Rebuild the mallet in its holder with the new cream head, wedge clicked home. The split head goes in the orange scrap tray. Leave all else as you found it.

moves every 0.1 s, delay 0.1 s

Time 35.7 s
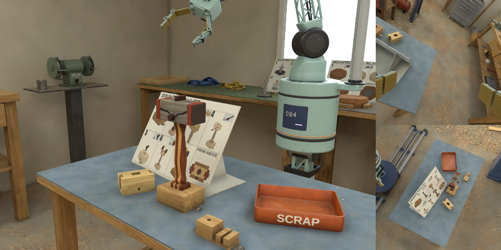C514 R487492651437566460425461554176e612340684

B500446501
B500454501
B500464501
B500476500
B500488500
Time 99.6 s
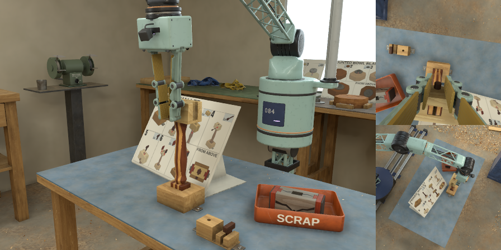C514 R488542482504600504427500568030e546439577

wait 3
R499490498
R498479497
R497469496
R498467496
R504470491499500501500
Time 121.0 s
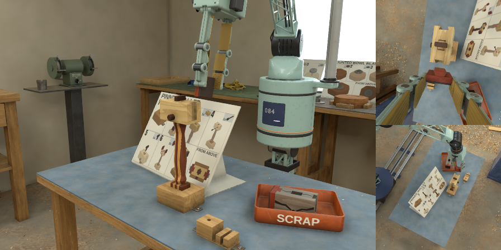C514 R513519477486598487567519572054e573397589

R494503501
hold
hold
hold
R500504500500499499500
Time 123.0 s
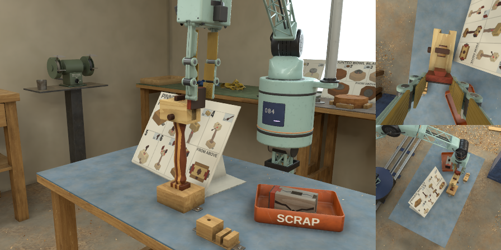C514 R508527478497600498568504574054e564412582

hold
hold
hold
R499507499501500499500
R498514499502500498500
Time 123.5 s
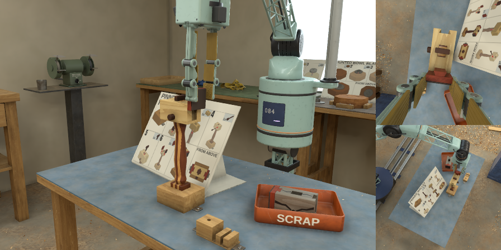C514 R508528478497600498568503574054e563414581

R498520498502500498500
R500519500
R500514500
R500510500
R500505500
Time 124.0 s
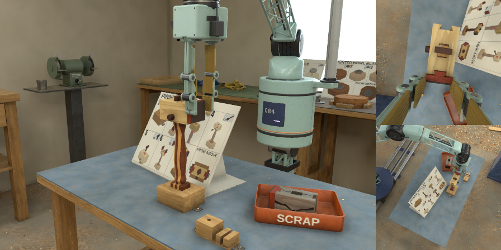C514 R508536477500600500568500574054e561420578

R500503500
hold
hold
R500500500500500500515
hold
hold
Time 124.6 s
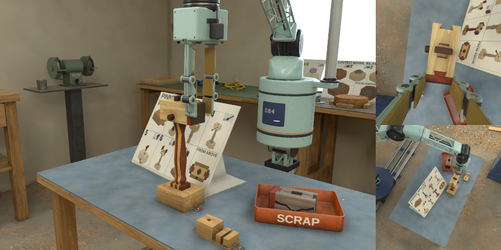C514 R508537477500600500568500574054e561420578

hold
hold
hold
hold
R501490500
R501480499
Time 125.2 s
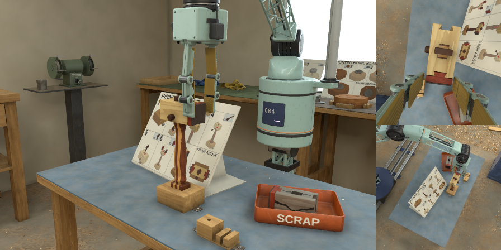C514 R508537477500600500568500574070e561421578

R502469499
R504469498
R513476499501499500500
R523488501501498500500
R536509502501497500500
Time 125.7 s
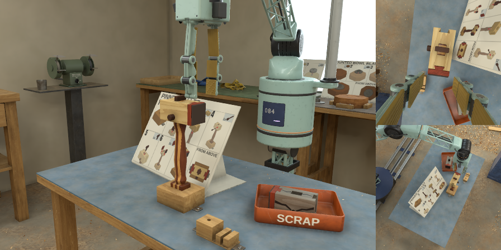C514 R510524477499600500567501574070e563416580

R544525503500496500500
R547538503500495500500
R547543505500494499500
R545548505500493499500
R543549505500492499500
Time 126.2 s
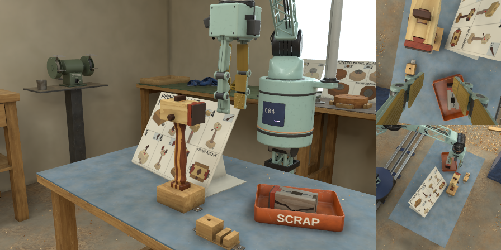C514 R531538478499600500561501579070e574409579

R541551504500493499500
R538553504500494499500
R534554504500495499500
R529551503500495499500
R521546502
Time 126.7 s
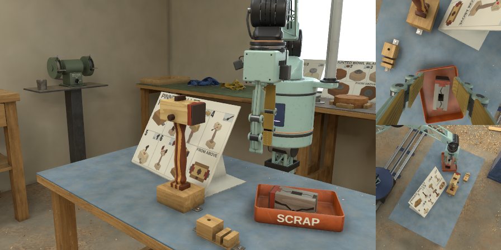C514 R552565480499600501552500586070e583414573

R515539502499498499500
R508526501
R503516501
R501508500
hold
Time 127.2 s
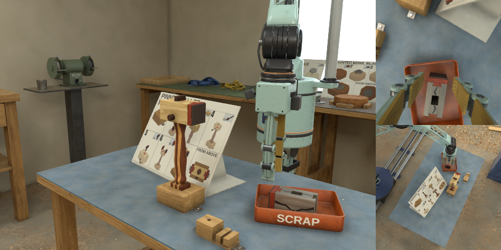C514 R559582481500600500549500587070e585422567

hold
hold
R499510500
R500521500
R500530500
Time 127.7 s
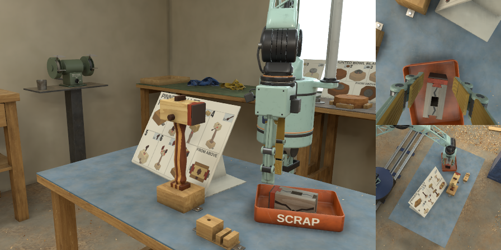C514 R559585481500600500549500587070e585423567

R500530500
R500524500
R500518500
R500509500
R500504500
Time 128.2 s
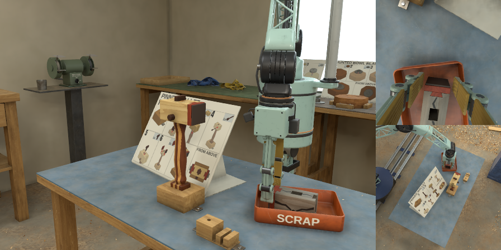C514 R559598481501600500549499587070e583432563

R500502500
R500501500
R500501500500500500475
hold
hold
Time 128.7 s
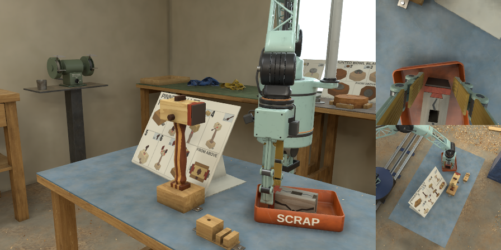C514 R559599481500600500549500587070e583432562

hold
hold
hold
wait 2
R500490500
R500479500
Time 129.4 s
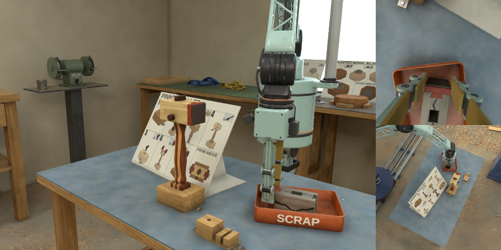C514 R559598481500600500549500587054e583432562

R500469500
R500466500
R498462501
R495456501
R489449503
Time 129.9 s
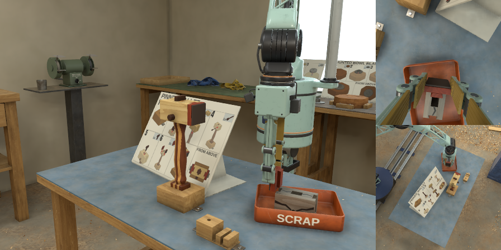C514 R558582481500600499549501587054e585422567

R483443504
R477441506
R472443508
R468446509501500500500
R465446510500501501500
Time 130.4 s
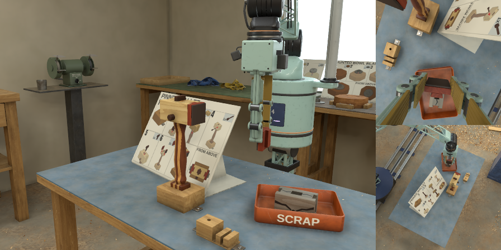C514 R548553484500600499549501587054e582407578

R462449511500502502500
R460452512499503502500
R457455512498504502500
R454457513497505503500
R450461513496507504500
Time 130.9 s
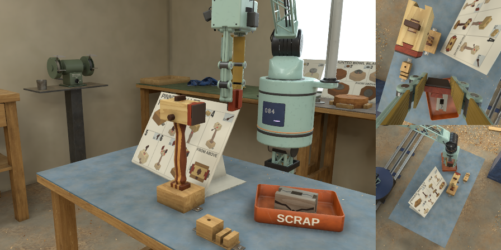C514 R527528490498600496553505585054e575395590

R448466515496508504500
R445472515495508505500
R443479516495507505500
R443489516495506505500
R445499515496505504500
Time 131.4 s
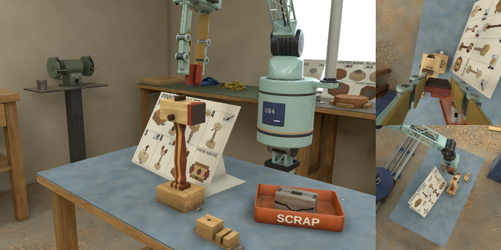C514 R500513498491599488563515576054e566388602

R455510513497504504500
R468517509498503503500
R483518505499502503500
R493515502
R499508500
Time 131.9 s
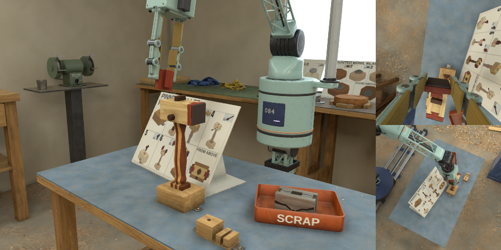C514 R482519503487598485566520572054e556391605

hold
R501500500
hold
hold
hold
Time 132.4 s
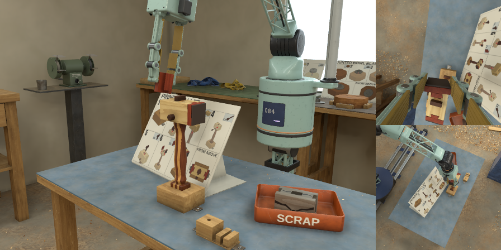C514 R482520503486598485566521572054e557391605

R500504500
R500508500
R500510500
R501508499
R503505498
R504504497
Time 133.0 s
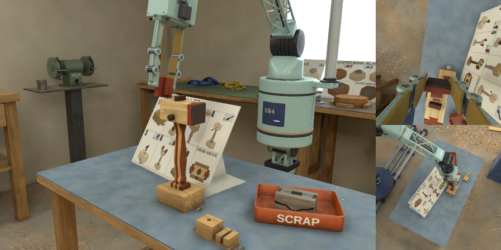C514 R482523503486598485566520572054e556392604

R503505498
R501506499
R501505501
R502502502500500499500
R500501500504500496500
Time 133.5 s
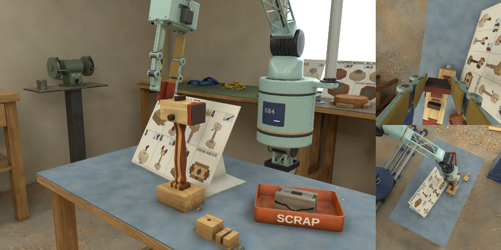C514 R483526502486598485566520572054e556393603

R497503498508500492500
R496506496510500491500
R496506496508500492500
R498504498504500496500
hold
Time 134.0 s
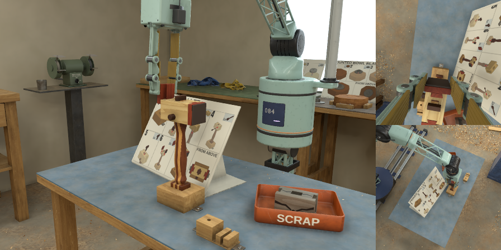C514 R483527502496600496568505574054e550405596

hold
R500499500
R500501499
R499507499502500498500
R499514499503500497500
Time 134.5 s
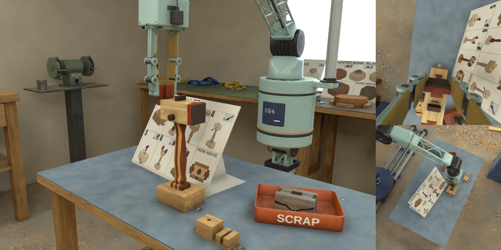C514 R482528501497600497568504574054e549406595

R499519499
R500518499
R500514500
R500510500
R500505500
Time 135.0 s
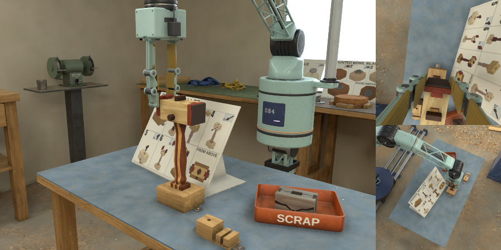C514 R482536501500600500568500574054e546413592

R500503500
hold
hold
hold
R500501500500500500515
hold
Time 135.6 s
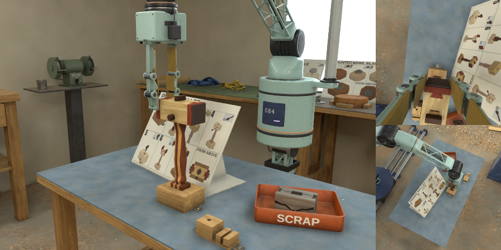C514 R482538501500600500568500574054e546413592

hold
hold
hold
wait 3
R499490500
R499480501
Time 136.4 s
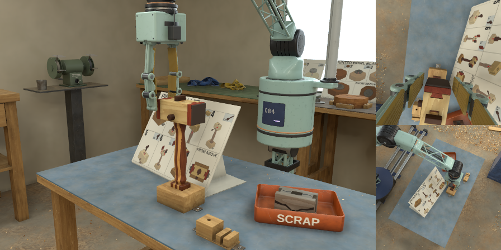C514 R482538501500600500568500574070e546413592

R499470502
R500467504500500500539
R507465513
R516464524501500500540
R524467535501500500540
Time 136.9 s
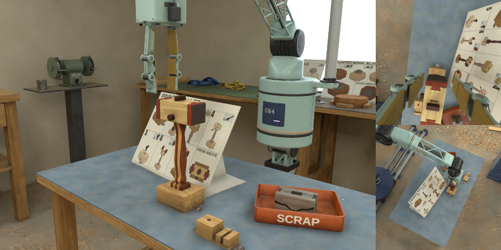C514 R482524503500600499568500574073e549406596

R528474538501500499540
R526481536501500499530
R522485529
R515491520
R509495513
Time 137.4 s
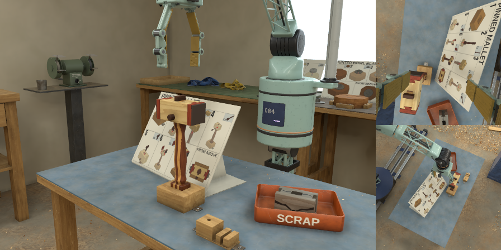C514 R495511521499600498568502574130e560383611

R504498506
hold
hold
hold
hold
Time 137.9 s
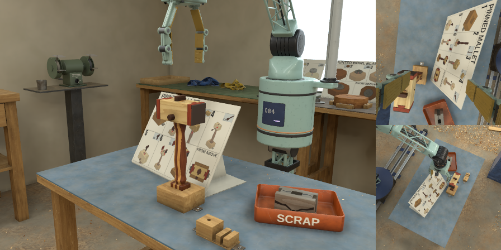C514 R497510524500600500568500574130e561381613

hold
hold
hold
hold
hold
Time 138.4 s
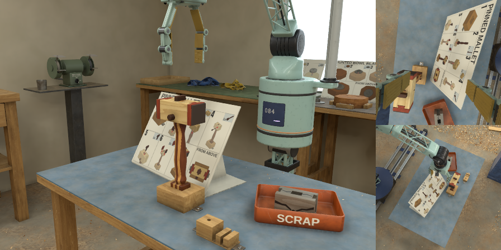C514 R497510524500600500568500574130e561381613

hold
hold
hold
